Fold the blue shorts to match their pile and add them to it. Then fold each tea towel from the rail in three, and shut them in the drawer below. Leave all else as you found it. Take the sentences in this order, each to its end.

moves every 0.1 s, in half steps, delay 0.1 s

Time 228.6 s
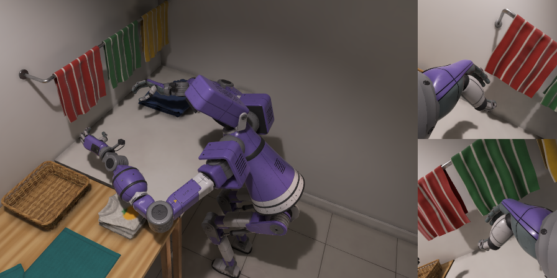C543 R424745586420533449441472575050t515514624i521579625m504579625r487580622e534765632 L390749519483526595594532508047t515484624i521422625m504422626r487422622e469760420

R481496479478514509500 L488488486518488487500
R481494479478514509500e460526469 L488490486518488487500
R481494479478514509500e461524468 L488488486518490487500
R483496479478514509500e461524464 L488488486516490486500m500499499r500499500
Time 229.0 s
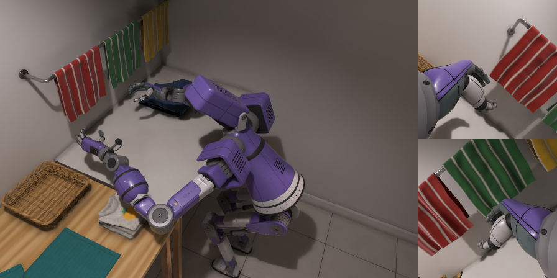C543 R419744581413518455452482586050t515514624i521579625m504579625r487580622e524773624 L387746515477513596596519521048t515485624i521422625m504422626r487421622e470765421

R483496479478516509500 L490488486516490486500
R483496481478514509500 L490490488516490488500m500499500
R482496483481512507500 L489490490516490490500
R484496485485510506500 L491490491513492492500t500501500i500499500e497506506
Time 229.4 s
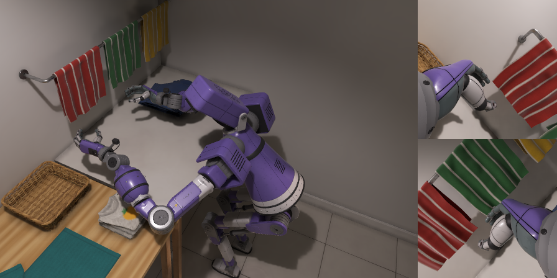C543 R416742577408505462462494592050t515514624i521579625m504579625r487580622e517779615 L384743512471504595595507529049t515485624i521421625m504421625r487420622e469768422

R490496488489508504500 L495494493509494493500
R493498491491506503500 L497494495505496495500
L498498500503498496500
hold
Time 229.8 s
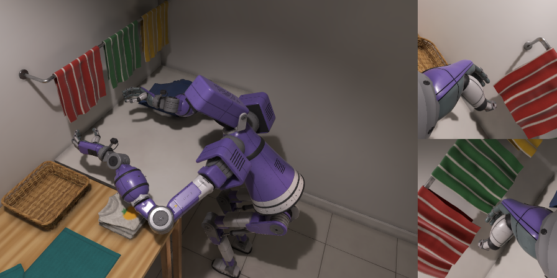C543 R414741575406501466466500594050t515514624i521579625m504579625r487580622e514780611 L383741511467500594594501533050t515486624i521421625m504421625r487420622e469768422

R500500500
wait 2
R496498499 L498498502500500498500
R492496501498500498500t500501500 L493496503499500496500t500499500i500501500
R486494502497500495500 L487494506497500493500
